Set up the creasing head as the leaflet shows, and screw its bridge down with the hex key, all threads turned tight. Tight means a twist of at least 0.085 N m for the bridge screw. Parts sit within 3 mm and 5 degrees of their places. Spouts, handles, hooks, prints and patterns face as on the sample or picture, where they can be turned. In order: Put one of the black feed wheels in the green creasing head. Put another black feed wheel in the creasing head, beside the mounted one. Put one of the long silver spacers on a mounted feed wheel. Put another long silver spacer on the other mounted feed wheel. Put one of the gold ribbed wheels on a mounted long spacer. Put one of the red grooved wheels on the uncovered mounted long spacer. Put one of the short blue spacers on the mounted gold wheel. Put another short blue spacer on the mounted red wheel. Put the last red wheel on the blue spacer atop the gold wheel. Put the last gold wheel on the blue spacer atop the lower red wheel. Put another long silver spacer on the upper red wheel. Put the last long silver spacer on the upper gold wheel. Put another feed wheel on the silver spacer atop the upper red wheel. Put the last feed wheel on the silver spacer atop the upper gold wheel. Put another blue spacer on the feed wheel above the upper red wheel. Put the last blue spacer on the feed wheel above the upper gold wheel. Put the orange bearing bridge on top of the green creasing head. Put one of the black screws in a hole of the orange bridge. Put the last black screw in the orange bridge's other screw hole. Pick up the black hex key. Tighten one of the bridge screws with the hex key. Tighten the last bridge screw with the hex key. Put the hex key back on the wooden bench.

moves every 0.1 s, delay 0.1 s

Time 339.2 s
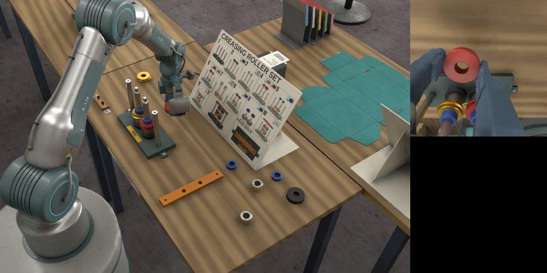C545 R469757537500600500525500403054e440630474

R480450497500529500500
R477450496500533500500
R475452495500534500500
R473457495500534501500
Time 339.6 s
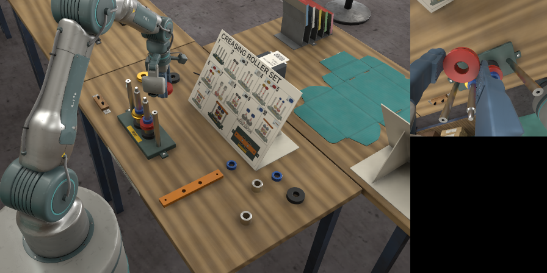C545 R460735536501600500481500402054e432617465

R471464495499534501500
R466475494499534500500
R461487493500533500500
R460502493500530500500
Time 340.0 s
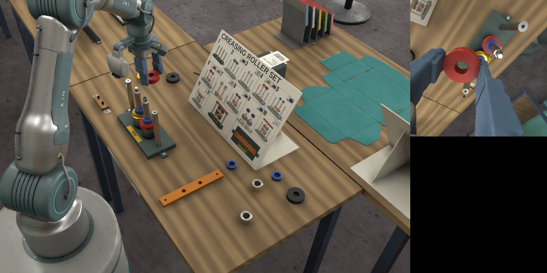C545 R447722534501600500435500424054e424609457

R465512494500525501500
R479510496500515501500
hold
hold
